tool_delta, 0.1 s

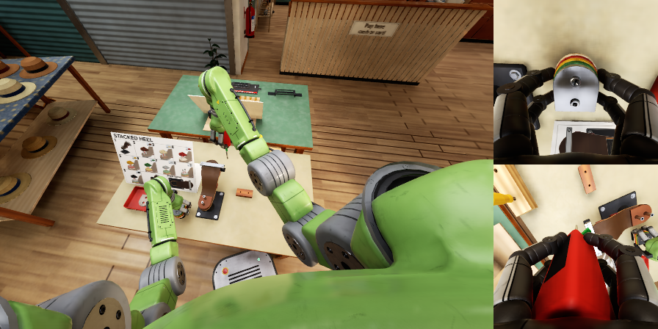R -92 531 463, 0 100 0, -50 0 -86, 20, tips 20 -18 146, 18 18 145, -18 17 145, -18 -18 145. L -337 826 264, 0 100 0, -99 0 14, 51, tips 19 33 146, 18 -33 146, -18 -34 146, -18 33 146. Base. Camera 861, 0 84 54, 100 0 0

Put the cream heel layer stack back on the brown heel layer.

R500500499500500500485t498520491i501466481m501468482r501531484 L500500489500500500485t500485496i500522494m500523494r500477494 B500500500
